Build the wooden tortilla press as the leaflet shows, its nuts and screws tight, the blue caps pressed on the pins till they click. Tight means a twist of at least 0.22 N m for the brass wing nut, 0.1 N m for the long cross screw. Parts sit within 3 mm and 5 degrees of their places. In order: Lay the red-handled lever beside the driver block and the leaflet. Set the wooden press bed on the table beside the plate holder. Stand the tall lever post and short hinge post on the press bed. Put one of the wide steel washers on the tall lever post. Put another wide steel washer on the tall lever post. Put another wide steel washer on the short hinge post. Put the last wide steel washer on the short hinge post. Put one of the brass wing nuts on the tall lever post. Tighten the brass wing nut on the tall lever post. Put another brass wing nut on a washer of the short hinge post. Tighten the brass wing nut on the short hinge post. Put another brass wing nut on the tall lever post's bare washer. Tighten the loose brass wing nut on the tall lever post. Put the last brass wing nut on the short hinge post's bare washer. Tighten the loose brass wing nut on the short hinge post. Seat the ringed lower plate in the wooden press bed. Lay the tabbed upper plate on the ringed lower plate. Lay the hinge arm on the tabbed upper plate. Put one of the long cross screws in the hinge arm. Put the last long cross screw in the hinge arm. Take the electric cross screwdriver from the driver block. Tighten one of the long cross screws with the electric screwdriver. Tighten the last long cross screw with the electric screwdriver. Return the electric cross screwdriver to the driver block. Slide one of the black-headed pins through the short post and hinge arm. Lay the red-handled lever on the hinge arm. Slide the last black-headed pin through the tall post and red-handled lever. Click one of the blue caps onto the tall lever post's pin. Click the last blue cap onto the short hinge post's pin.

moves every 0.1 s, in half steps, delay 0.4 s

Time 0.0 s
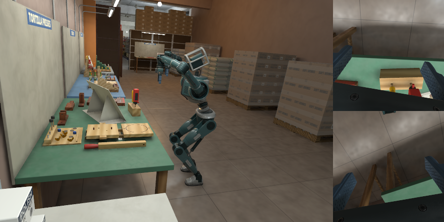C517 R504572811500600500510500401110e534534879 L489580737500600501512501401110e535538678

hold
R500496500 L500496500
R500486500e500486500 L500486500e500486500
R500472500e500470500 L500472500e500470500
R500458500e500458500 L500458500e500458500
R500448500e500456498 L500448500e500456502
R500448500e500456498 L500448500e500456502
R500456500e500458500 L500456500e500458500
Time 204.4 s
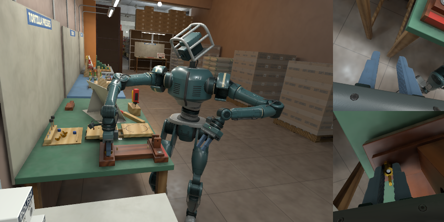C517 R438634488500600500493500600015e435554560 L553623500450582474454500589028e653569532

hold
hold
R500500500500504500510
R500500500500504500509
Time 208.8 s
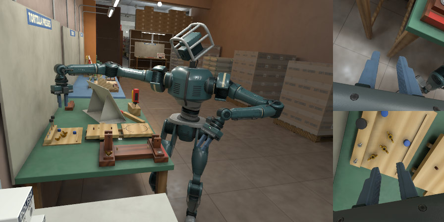C517 R352599557500600500560500580026e412543603 L553623500450582474454500589028e653569532

B503499505
B507497511
B507497511
hold
hold
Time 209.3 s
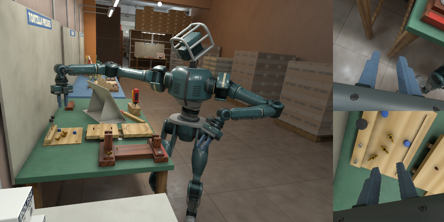C517 R352599557500600500560500580026e412543603 L553623500450582474454500589028e653569532

hold
hold
hold
R500504500 L500504500
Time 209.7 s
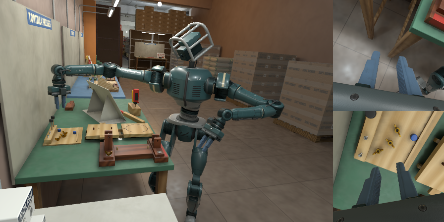C517 R352599550500600500558500582026e410543598 L554623498451583473452500588028e654569533

R500512500e500512500 L500512500e500512500
R500526500e500528500 L500526500e500528500
R500540500e500540500 L500540500e500540500
R500550500e500546500 L500550500e500546500
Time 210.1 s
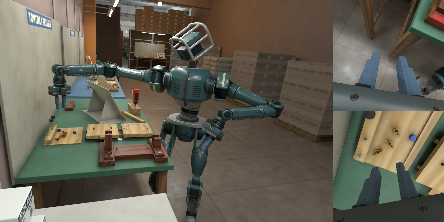C517 R352599551500600500558500581026e410543598 L555623498451582473452500588028e654569533

R500552500e500548500 L500552500e500548500
R500552500e500548500 L500550500e500548500
R500548500e500546500 L500548500e500546500
R500546500e500546500 L500548500e500546500
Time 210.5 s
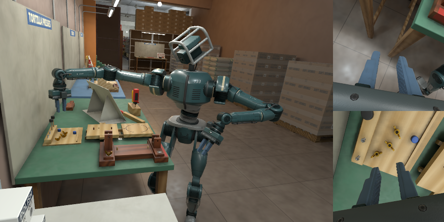C517 R352606551500600500558500581026e410549599 L555630498451583473452500588028e654574533

R500542500e500544500 L500544500e500546500
R499544502e500546500 L500544500e500546500
R500546500e500546500 L500546500e500546500
R500546500e500546500 L500546500e500544500
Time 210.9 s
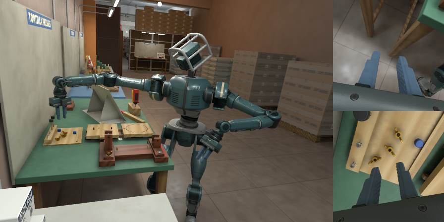C517 R352617551500600500558500582026e410559599 L555641498451582473452500588028e654585533

R500542500e500542500 L500542500e500542500
R500532500e500538500 L500532500e500538500
R500518500e500528500 L500518500e502528501
hold
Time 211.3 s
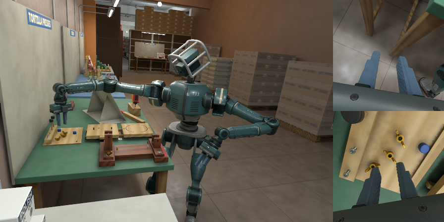C517 R352626551500600500558500582026e410569599 L555651498451582473452500588028e654595533

hold
hold
hold
hold
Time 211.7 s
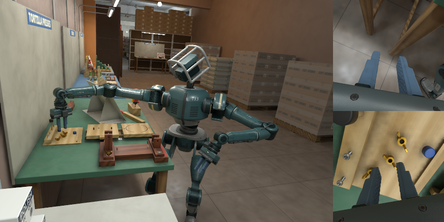C517 R352632551500600500558500581026e410577599 L554657498450582473452500588028e654602533

R500496500500492500500
R503490499500482500500
R505482498500468500500
R504478500500456500500
R504480500498450499500
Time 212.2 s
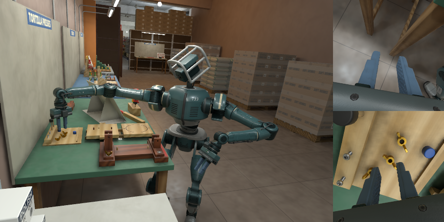C517 R352632551500600500558500581026e410577599 L554656498451582473452500588028e654603533

R504488500500450500500
R504504500500460500500
R503518499500474500500
R500526500500486500500
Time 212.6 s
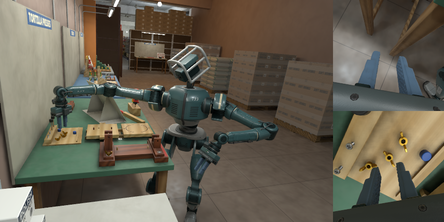C517 R353629550500600500539500592026e410576599 L554656498451582473452500588028e654603533

R500526500
R500516500
hold
hold
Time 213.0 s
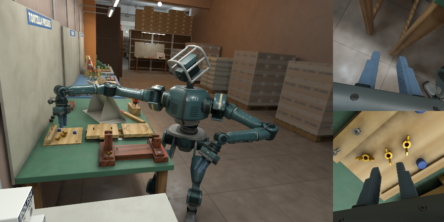C517 R354629551500600500510500599026e410576600 L554656498451582473452500588028e654603533

hold
R500514500
R498530499498502499500
R498544499498504499500
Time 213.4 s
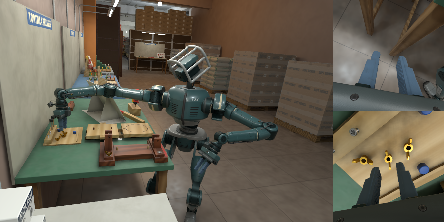C517 R354632551500600500508500600026e410577600 L554656498451582473452500588028e654603533

R498550499
R500544500
R500528500
R500512500
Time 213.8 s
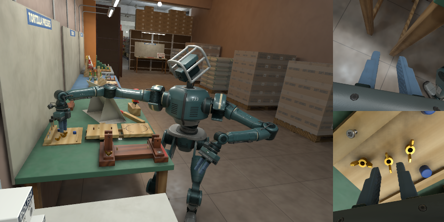C517 R353637550500600500509500600026e410579600 L554656498451582473452500588028e654603533

hold
hold
R500500500500500500486
hold
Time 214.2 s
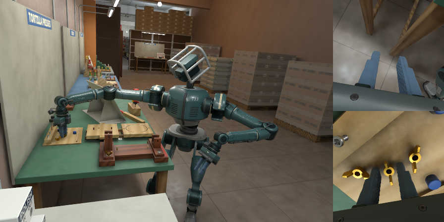C517 R353644550500600500510500600026e410582600 L554656498451582473452500588028e654603533

hold
hold
R500500500500500500495
R500494500
R500484500
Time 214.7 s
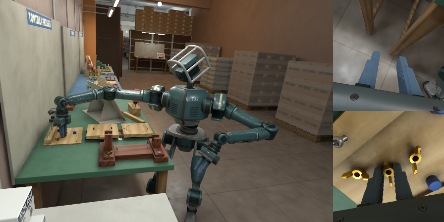C517 R353645550500600500510500600016e410582600 L554656498451582473452500588028e654603533

R500466500
R499454502
R499454502
R500466500
R500482500
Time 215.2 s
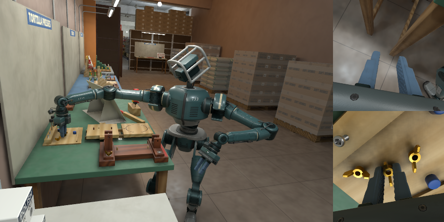C517 R353643550500600500510500600015e410581600 L554657498451582473452500588028e654603533

R500494500
hold
hold
R508486493500494500500
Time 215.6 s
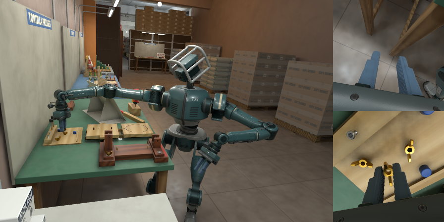C517 R353634551501600500510500600015e410578600 L554657498451582473452500588028e654603533

R518470484500486500500
R530446473499474502500
R541428466499466502500e504464497
R549416460500460500500
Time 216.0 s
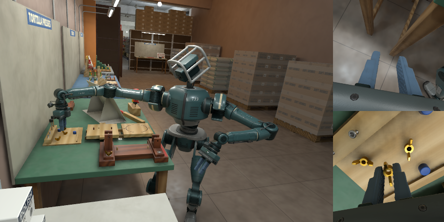C517 R353633551501600500509500600015e410578600 L554657498451582473452500588028e654603533

R553412456500456500500
R556418455500454500500
R562428454500450500500
R572448448500442500500
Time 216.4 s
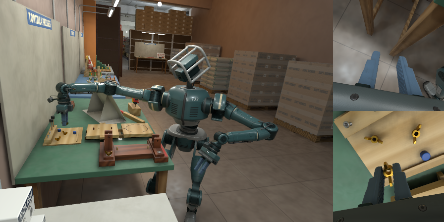C517 R360621544500600499489501599015e410574601 L554657498451582473452500588028e654603533

R581470444500434500500
R590488444500428500500
R594496444500426500500
R598498446500422500500
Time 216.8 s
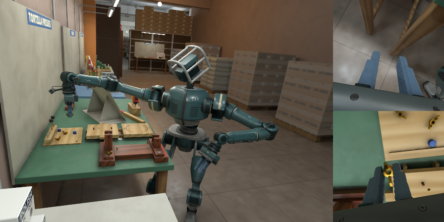C517 R373604534500600499454501589015e413566597 L554656498451582473452500588028e654603533

R598500449500422500500e512488477
R597500455498422499500e512486477
R600498459498422499500
R601500461500420500500
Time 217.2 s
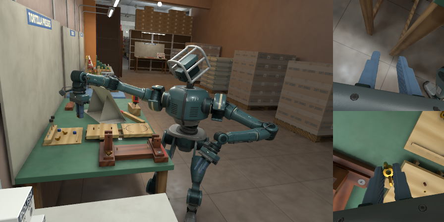C517 R393601522500600500415500552015e415564593 L554656498451582473452500588028e654603533

R598500467500420500500
R598498471500420500500
R598498474500422500500
R599500477500420500500
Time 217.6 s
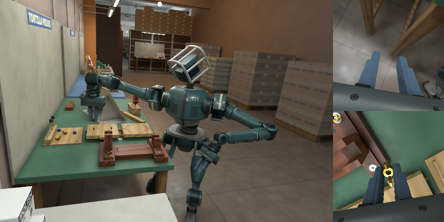C517 R414601512500600500400500496015e417561588 L554656498451582473452500588028e654603533

R597500480500422500500e523488469
R595500484500422500500
R594500485500422500500
R594500490501420498500
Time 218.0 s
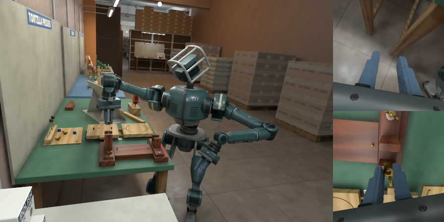C517 R436601506499600500420500440015e421560580 L554657498451582473452500588028e654603533

R594500494500420500500
R593498496498420499500
R594500499500420500500e534494466
R593510500500422500500e535496465
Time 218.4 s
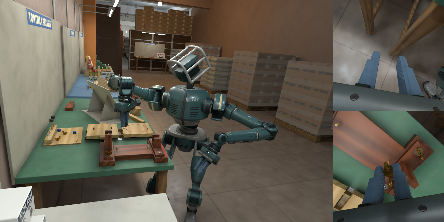C517 R456602503499600500467500406015e427558572 L554657498451582473452500588028e654603533

R594520503500420500500e533504464
R590538506500422500500e532516463
R585554507500426500500e529526463
R570566506500438500500e525530466
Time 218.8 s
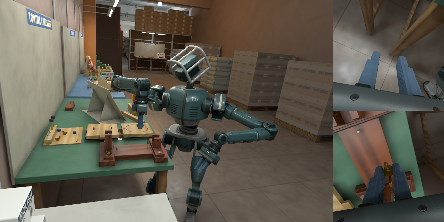C517 R477602502499600500526500403015e433558565 L554657498451583473452500588028e654603533

R552570505501454498500e519528474
R528560504501474498500e509526484
R511544501500490500500
R503522499
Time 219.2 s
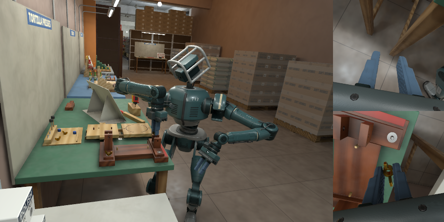C517 R496611503500600500574500432015e440560557 L554657498451582473452500588028e654603533

R500506500500500500500
R500500500
hold
hold
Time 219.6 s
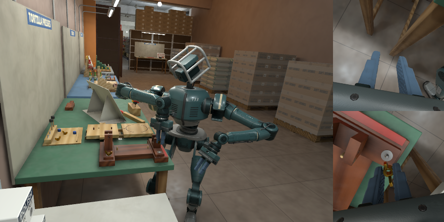C517 R501622504500600500584500446015e443566552 L554657498451582473452500588028e654603533

R501510503
R502520505
R502534505
R500540504
R500532504498502499500
R499520502
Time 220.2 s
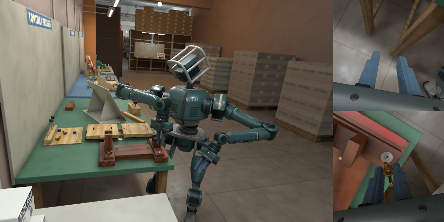C517 R501624504500600500584500446015e443567552 L554656498451582473452500588028e654603533

R500510500
hold
R500500500
hold
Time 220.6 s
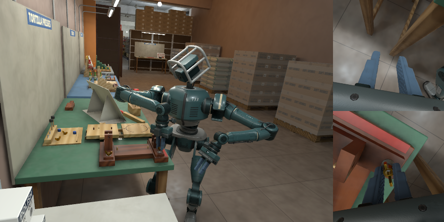C517 R502631505500600499584500445015e442570552 L554657498451582473452500588028e654603533

hold
R498504499502500501500
R496508498
R498510499
R500510500
R500500500
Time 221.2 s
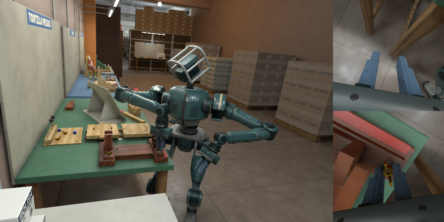C517 R501632505500600499584499445015e442571552 L554657498451582473452500588028e654603533

hold
hold
hold
hold
hold
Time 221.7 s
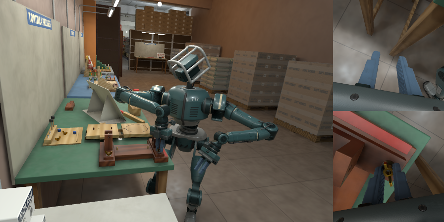C517 R501633505500600500584500445015e442571552 L554656498451582473452500588028e654603533

R500500500500506500500
R500500500500542500500
R500500500500580500500
R500500500500600500500
R500500500500602500500
R500500500500602500500e504484502
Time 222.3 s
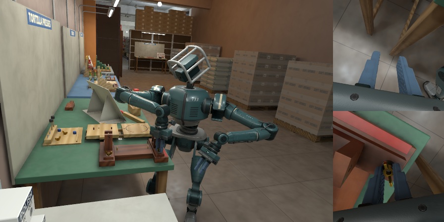C517 R501633505500600500581500441015e442571552 L554657498451582473452500588028e654603533

R500500500500602500500
R500500500500606500500
R500500500500604500500
R500500500500604500500
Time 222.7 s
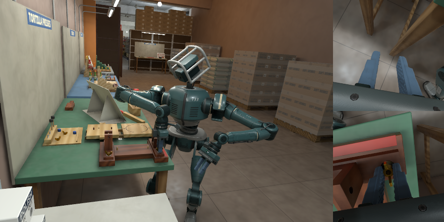C517 R501633505500600500522500402015e442570552 L554657498451582473452500588028e654603533

R500500500500604500500e505482503
R500500500500604500500
R500502500500598500510
R500500500500560500506
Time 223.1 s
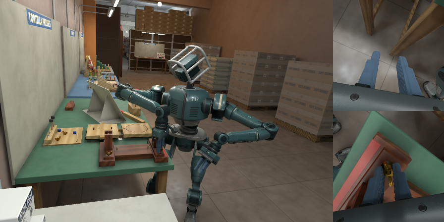C517 R501633505500600500448500415015e443567552 L554657498451582473452500588028e654603533

R500498500500522500523
R498492499
R494484494
R484486475
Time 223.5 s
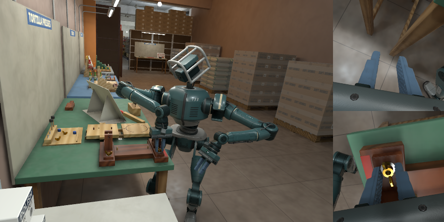C517 R501634505500600500405500470025e444564553 L554657498451582473452500588028e654603533

R478494461
R485502469
hold
hold
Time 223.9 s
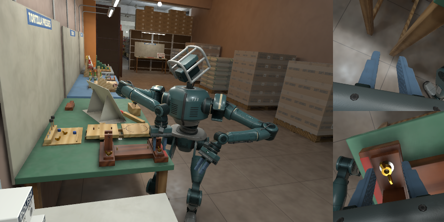C517 R500631504500600500403500474044e444563553 L554656498451582473452500588028e654603533

hold
R484500491
R471500486
R462500507
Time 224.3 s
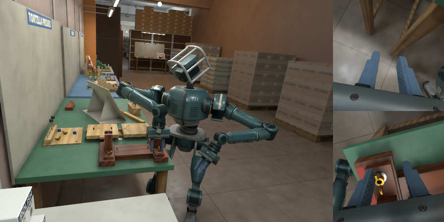C517 R497631499500600500403500474044e445564552 L555656498451582473452500588028e654603533

R465502535
R479500555e463486535
R496500557
R521502541500500500500
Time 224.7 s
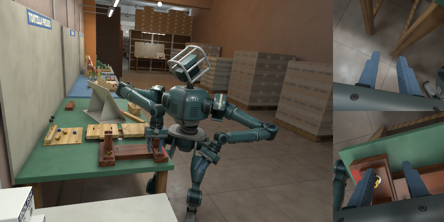C517 R494631498500600500403500474045e444565552 L555657498451582473452500588028e654603533

R536502517
R542500489
R539500466
R522500446
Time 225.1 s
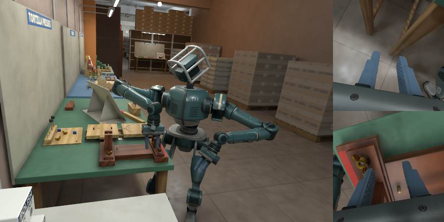C517 R491631508500600500403500474044e437563559 L554656498451582473452500588028e654603533

R503500440
R480500457
R465500481
R458500511
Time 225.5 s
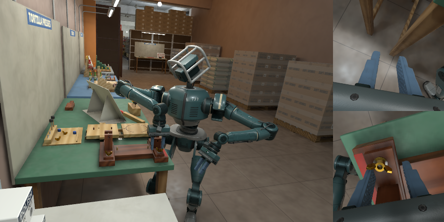C517 R498632505500600500403500474044e442563555 L554656498451582473452500588028e654603533

R460502535
R479502552
R498500558
R521500545e494486511
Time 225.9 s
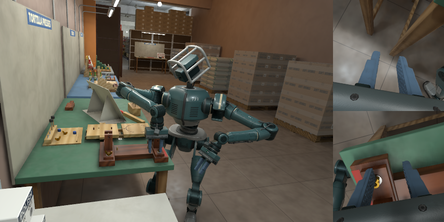C517 R494631498500600500403500474045e444565552 L555657498451582473452500588028e654603533

R535500519e515486492
R542502489
R538500464
R521500448
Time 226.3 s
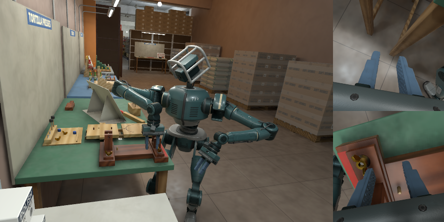C517 R491632508500600500403500475044e436564558 L554656498451582473452500588028e654603533

R502500442
R478502456
R463502480
R459500512
